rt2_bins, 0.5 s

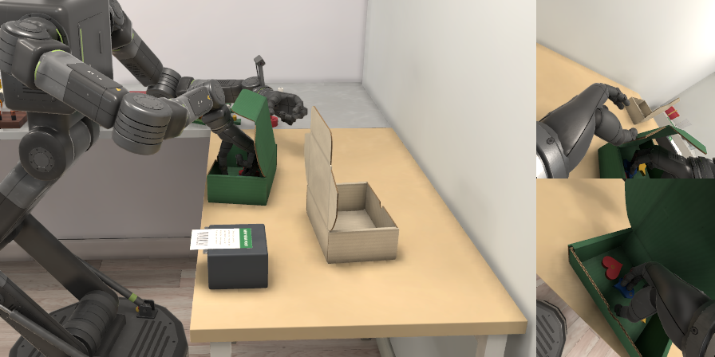R 424 -11 833, -14 -6 -99, 89 42 -15, 37, tips 15 21 125, 23 73 125, 6 72 125, -10 40 66, -21 39 60. L 529 145 948, 0 -100 -7, -100 0 0, 48, tips 15 -16 124, 24 -78 125, 6 -79 125, -10 -40 66, -21 -39 59. Base. Camera 669 -1444 1455, -10 91 -40, 99 11 1

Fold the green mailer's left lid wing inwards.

0 128 128 128 128 128 128 151 128 128 128 128 128 128 129 129 128 128 128 128 128 128 128 107 94 128 128 128 128 162 129 118 127 128 132 127 128 131 127 128 128 126 128 127 126 128 128 128
